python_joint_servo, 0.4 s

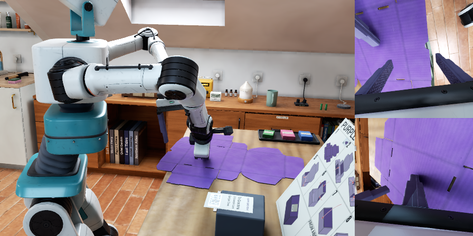R joints 101 34 -132 105 -82 7 -100, 489 -11 857, 26 68 -69, -22 -65 -73, 0. L joints 107 33 -116 120 -96 63 -29, 411 94 888, 18 -9 -98, -88 43 -20, 110. Torso joints 351. Base. Camera 177 -1194 1350, 16 95 -28, 99 -16 2
right.servo_j([1.761, 0.592, -2.296, 1.837, -1.436, 0.123, -1.741])
right.gripper.move(0.000)
left.servo_j([1.870, 0.570, -2.021, 2.093, -1.677, 1.100, -0.499])
left.gripper.move(0.110)
torso.move(0.351)
base.move(0.000, 0.000, 0.000)

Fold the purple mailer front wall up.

right.servo_j([1.736, 0.582, -2.291, 1.828, -1.423, 0.145, -1.756])
left.servo_j([1.846, 0.563, -2.032, 2.077, -1.703, 1.086, -0.497])
